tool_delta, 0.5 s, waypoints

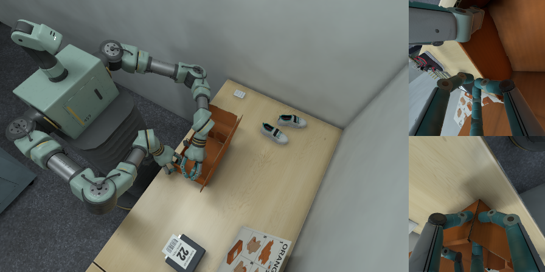R -174 1058 402, 36 93 -11, 23 3 97, 8, tips 0 -16 142, 10 6 140, -6 5 141. L -99 1009 338, -26 72 -65, 37 69 62, 7, tips 0 4 141, 13 -8 147, -13 -8 147. Base. Camera 1111, -3 88 47, 100 4 0

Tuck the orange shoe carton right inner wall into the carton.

R500500503500500500498t501508496i480490486m519498488 L499467500500501499526t500539512i500500500m500500500 B500500500
